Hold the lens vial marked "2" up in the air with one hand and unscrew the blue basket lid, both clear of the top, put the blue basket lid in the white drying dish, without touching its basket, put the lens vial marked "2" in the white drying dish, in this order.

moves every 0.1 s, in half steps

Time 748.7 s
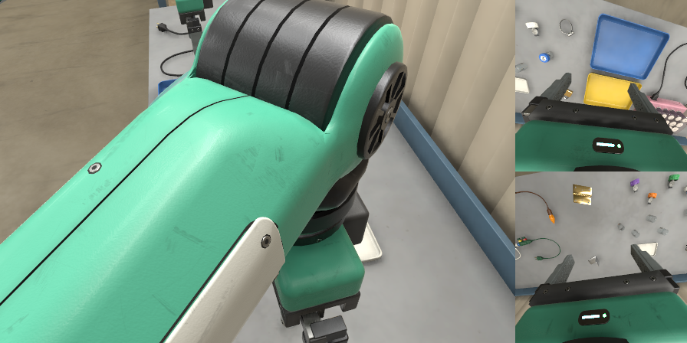C547 R501579286500600500476500597110e443538214 L460598432501600500476500597110e376557472

R498498500 L498498500
R498502501500504502500 L499500496500508500500
R496508507500510506500 L503504488500520500500
R494518515500520515500 L508510477500540500500
R492528523502530523500 L513516466500562500500
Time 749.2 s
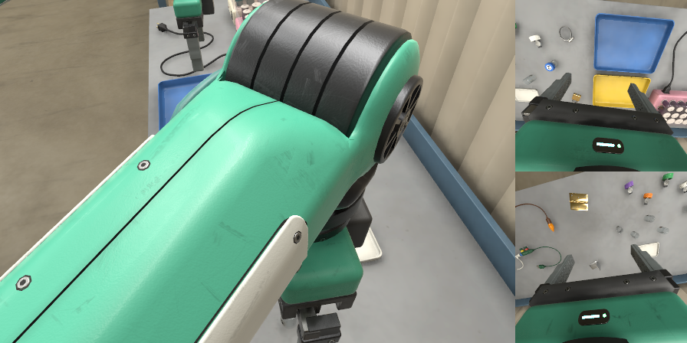C547 R500582288492600500487499599110e445539217 L461600429501600500498500600110e378558471

R490538532503542530500 L518520455500582500500
R490544541503550536500 L522524448500594500500e542506474
R488548547507554539500e528532542 L523526444498600500500e542506474
R488548548509556539500 L521524443498604500500
R489546551513556538500 L521524443500604500500
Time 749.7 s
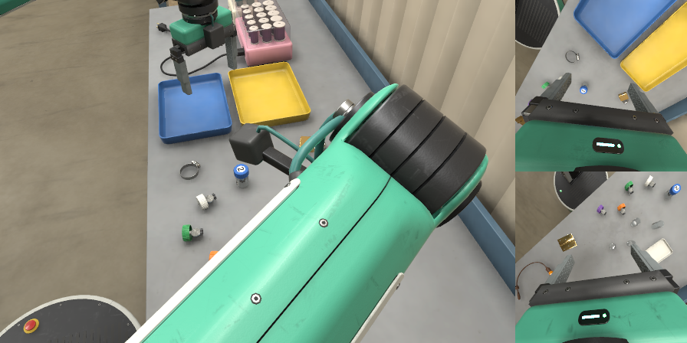C547 R498595300462591517536498593110e451546226 L468607414500600500578500563110e388561465

R491548551520556536500 L521526443500604500496
R495546550523556533500 L523526444499604498500e539512469
R497544551525556531489 L521526443499602498491e542510463
R499542553530556528500e495560478 L520526445500602500500e542512463
R501544554533556525482 L522524446498602500491e541518461
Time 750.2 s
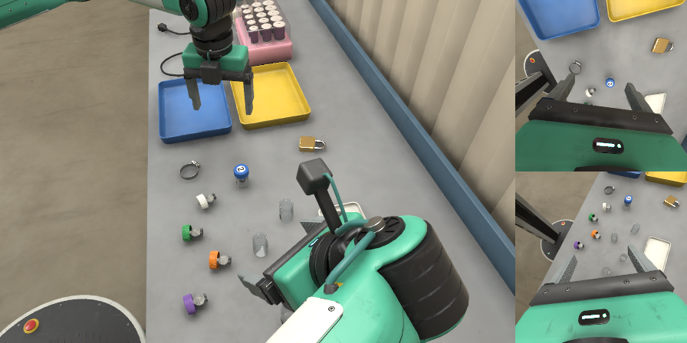C547 R498607315457569558579497561088e452561222 L475614399499600500596501471089e399564456

R505540553536556522500 L522528446498602500500e539516460
R505544553537556518483 L520538447499602498491
R506542549538556514500 L518546453499596498500
R507536545537552509491 L515556458499586498493
R507528537531544508500 L510558469500568500500e522522471
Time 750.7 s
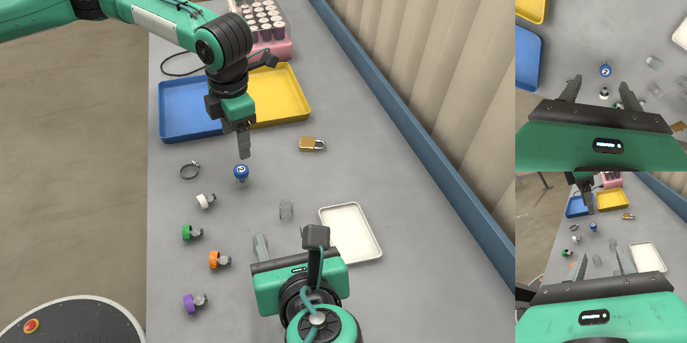C547 R500619328486539591599499516055e445579212 L480627386499600500539500408072e408571447

R505522528523534506500 L507548479500548500500e514518479
R502512517514522502500 L503530488499530498500
R498504508506510500500 L500516494499514498500
R497500503502504499500 L498504500500504500500
L498500501500500500497
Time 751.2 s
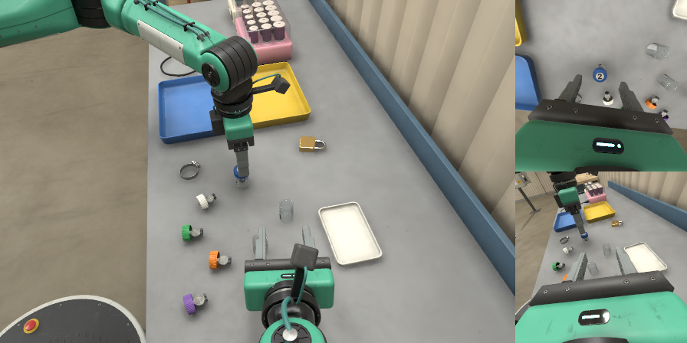C547 R501622331499530595600500501055e442586209 L481633384500600500520500402072e410574444

L498498501500500500497
R498498501500500500500 L498498501500500500497
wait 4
R498496501
R496494501 L496496501
hold
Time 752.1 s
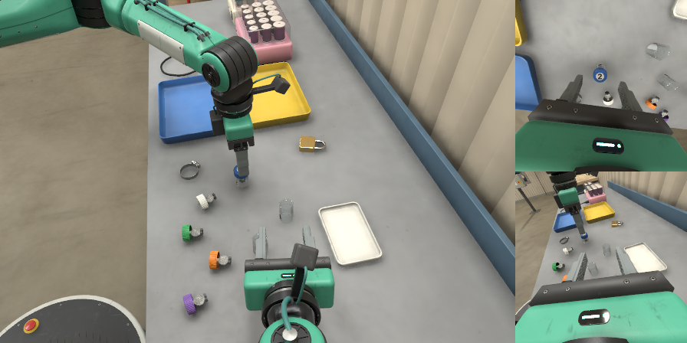C547 R501622331499530595600500501055e442586209 L481633384499600500520500402069e410574444

L496496501
R498498501
hold
L498502501500500500487
L496512501
L493524502500500500473
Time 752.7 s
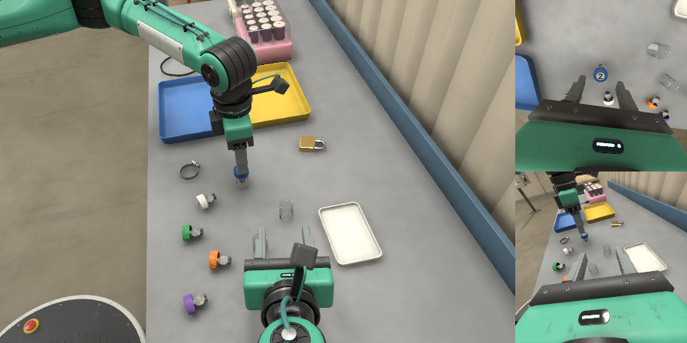C547 R501622331499530595600500501055e442586209 L481634384499600500520500402056e409574444

L493538502
L495544503
L498532501
L498514500
L498502500
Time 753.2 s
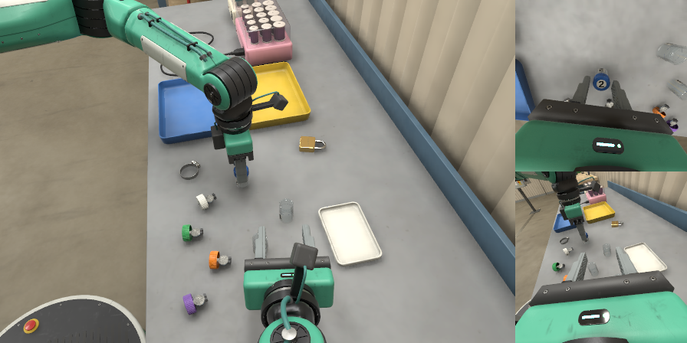C547 R501622331499530595600500501055e442586209 L480643384499600500520500402042e409579444

L498500501500500498497
L498498501
L498498501500500500479
hold
hold
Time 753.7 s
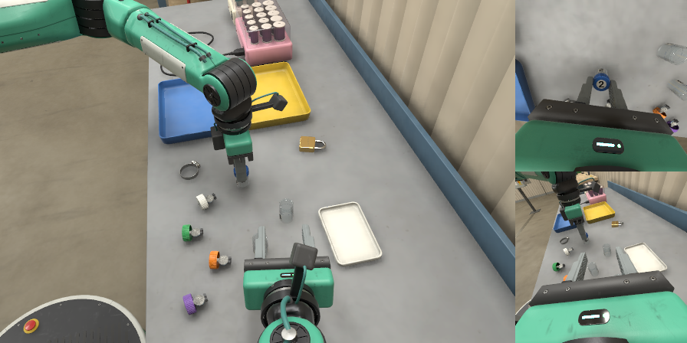C547 R501622331499530595600500501055e442586209 L480643384500600500520500402031e409579444

L498496500
L498488501
L498476501500502500500
L498456501500508500500
L499440498500514500500e504468499
